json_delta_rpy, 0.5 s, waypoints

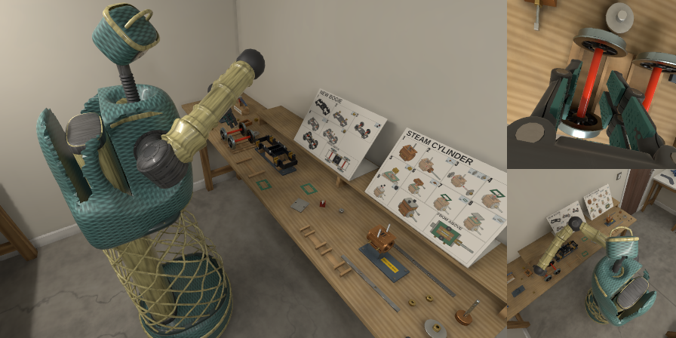R 568 406 114, 35 0 -94, 3 -100 1, 36. Base. Camera 14 -1011 883, 35 72 -60, 89 -46 -4

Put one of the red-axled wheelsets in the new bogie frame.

{"arm": {"position": {"x": 0.6, "y": -3.9, "z": -63.3}, "rotation": {"roll": 0.1, "pitch": 0.0, "yaw": -0.1}}}
